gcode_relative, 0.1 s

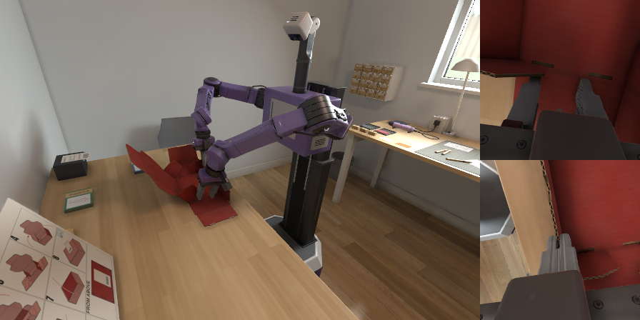R 482 -89 67, 0 17 -98, 100 0 0, 2. L 561 98 34, 18 -28 -94, -98 0 -18, 44. Base. Camera 838 816 579, -46 -77 -45, -87 50 3

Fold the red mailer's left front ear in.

T1 G91 G1 X0.0 Y0.0 Z0.0 A0.0 B0.0 C0.0 S0.0
T2 G91 G1 X-12.2 Y19.1 Z0.1 A1.2 B2.7 C0.1 S6.2
